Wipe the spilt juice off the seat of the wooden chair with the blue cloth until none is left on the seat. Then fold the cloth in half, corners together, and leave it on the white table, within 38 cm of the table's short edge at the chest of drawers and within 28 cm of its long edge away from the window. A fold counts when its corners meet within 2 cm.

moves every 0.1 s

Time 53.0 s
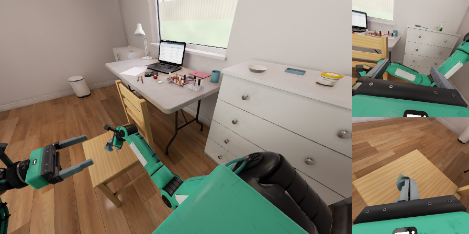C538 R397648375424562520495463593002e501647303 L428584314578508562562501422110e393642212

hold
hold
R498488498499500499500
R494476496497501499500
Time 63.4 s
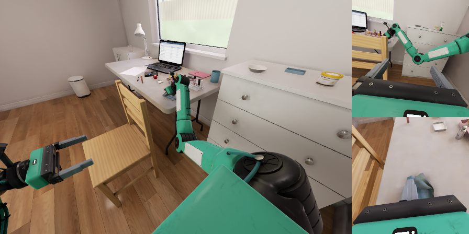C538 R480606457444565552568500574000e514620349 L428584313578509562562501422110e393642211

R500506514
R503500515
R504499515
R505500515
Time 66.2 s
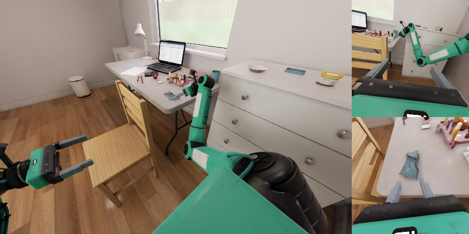C538 R509597439443562553568500573048e526631345 L428585313578509562562501422110e393642211

R469504529493500492503
R468504530493500492500
R469504530493500492503
R471503527494501493500
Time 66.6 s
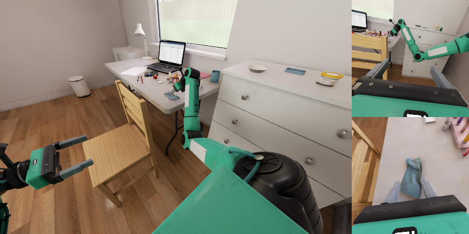C538 R497599450449573546568500574054e523619354 L428585313578509562562501422110e393642211

R475502523495501494500
R481501517497500496500
R487500512498500497500
R494500505
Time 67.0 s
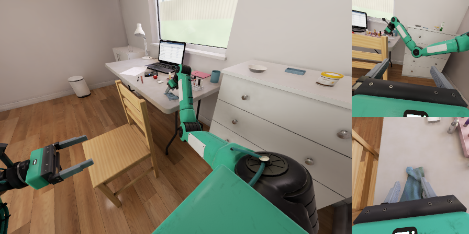C538 R488600459455579541568500573054e519610358 L428585313578509562562501422110e393642211

R498498501
hold
hold
hold
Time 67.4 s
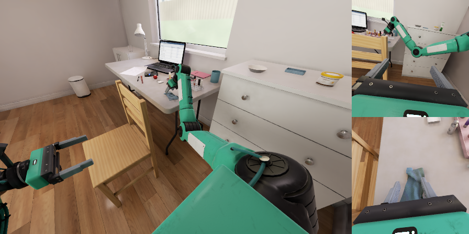C538 R487600459455579542568500573054e519609359 L428585313578509562562501422110e393642211

R501501492502500503483
R501502485505500506460e502524487
R502504479508500508470
R503505476509500509482
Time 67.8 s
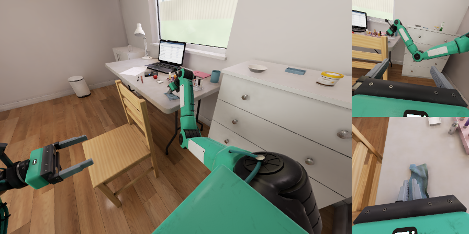C538 R488602452449571548568500573000e520618354 L428584313578509562562501422110e392642211

R503508478507500508500
R502511483504500505500
R502514488
R503514493501500501500
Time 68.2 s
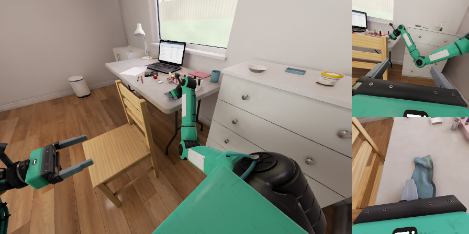C538 R489607446444565552568500573000e519628345 L428584313578509562562501422110e393642211

R505509500
R506503505
R508500507
R508499508
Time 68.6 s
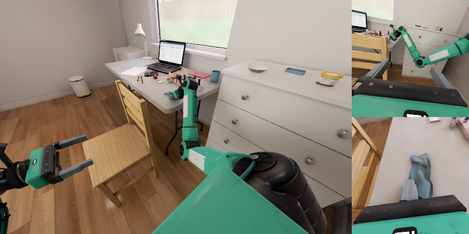C538 R492609448444564552568500573000e521629345 L428584313578508562562501422110e393642212

R508498508
R508494506
R506484502
R507474497500500500521
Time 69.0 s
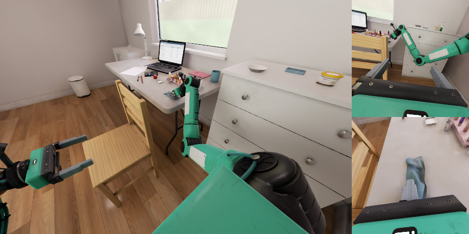C538 R495605450444564552568500573000e522627347 L428584313578509562562501422110e392642211

R517475486e508496505
R528480475500500500531e513505499
R533486469e514510495
R531488469500500500509
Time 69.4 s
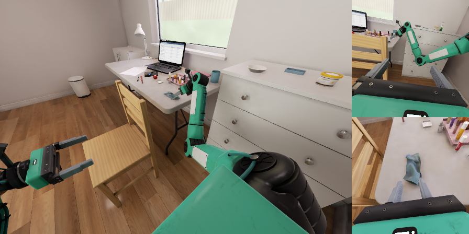C538 R506597440444564552568500573049e526628348 L428585313578509562562501422110e393642211

R526491475
R518494483
R509496491
hold
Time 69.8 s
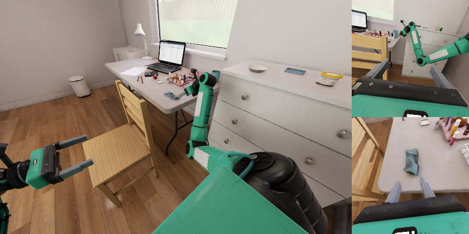C538 R512595435444564552568500573050e529630346 L428585313578509562562501422110e392642211

hold
hold
R495500505500496500497
R489502512500491500494
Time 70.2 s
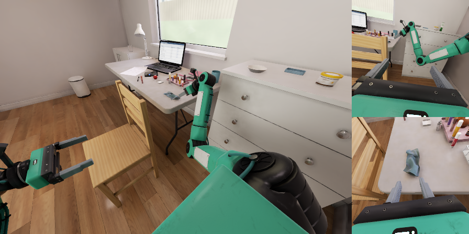C538 R511596436442564550565500576044e529629347 L428585314578509562562501422110e393642211

R483503520500487500500
R478504524500484500496
R476504527500483500500
R475505528500482500495
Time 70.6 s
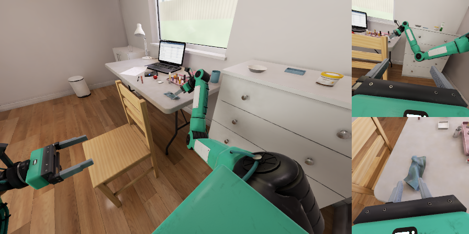C538 R502598447432565535546501589035e529621354 L428585313578509562562501422110e393642211

R475504529501481500500
R475504529501481500496
R476504528501482500500
R478505525501484500500
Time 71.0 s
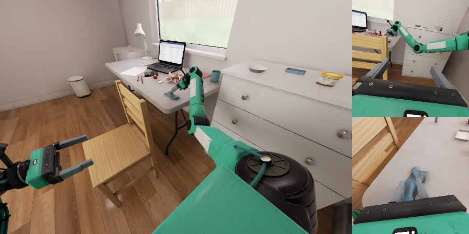C538 R491601459425565515520500598031e530604364 L428585313578509562562501422110e393642211

R481507520501488500500
R484511513500492500500
R487514506
R490514502501499500500
